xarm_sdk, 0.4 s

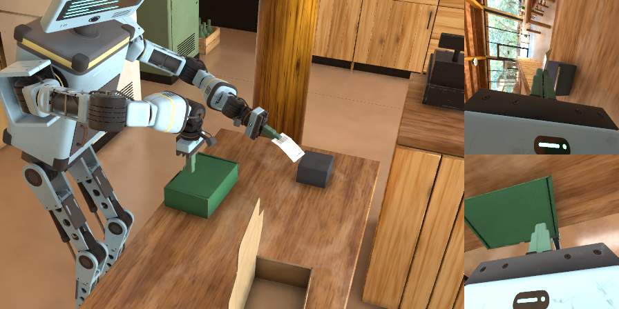R 480 -96 157, 0 0 -100, -8 -100 0, 0. L 695 199 160, 92 -29 -26, -25 9 -97, 0. Base. Camera 1059 -1475 1148, -26 81 -53, 95 32 4
right.set_servo_cartesian([480.2, -96.4, 157.3, 179.9, 0.1, -4.6])
right.set_gripper_position(0)
left.set_servo_cartesian([694.6, 199.2, 160.5, -105.1, 0.5, -107.6])
left.set_gripper_position(2)
base.move(0.0, 0.0, 0.0)

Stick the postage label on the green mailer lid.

right.set_servo_cartesian([480.3, -96.4, 157.2, 179.9, 0.1, -4.6])
right.set_gripper_position(4)
left.set_servo_cartesian([652.1, 161.5, 161.0, -105.3, 0.2, -125.0])
left.set_gripper_position(0)
base.move(0.1, 0.0, 0.0)
